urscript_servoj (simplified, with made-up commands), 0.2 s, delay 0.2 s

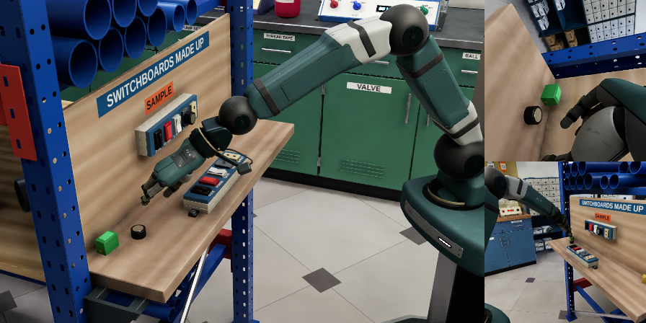R joints 7 25 94 6 -44, 728 -91 933, 34 -46 -82, 89 45 11, 25, tips 15 19 124, 15 75 125, 6 44 74. Torso joints 470. Base. Camera 910 936 1551, -30 -83 -47, -94 34 -1
servoj([0.1178, 0.4446, 1.6466, 0.1090, -0.7620])
rq_move(188)
set_thumb([0.015, 0.019, 0.124])
set_index([0.015, 0.075, 0.125])
set_middle([0.006, 0.044, 0.074])
set_torso([0.470])
set_base([0.000, 0.000, 0.0000])

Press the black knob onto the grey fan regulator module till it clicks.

servoj([0.0762, 0.5337, 1.5728, 0.0321, -1.0281])
set_thumb([0.015, 0.019, 0.125])
set_base([0.000, 0.000, -0.0002])
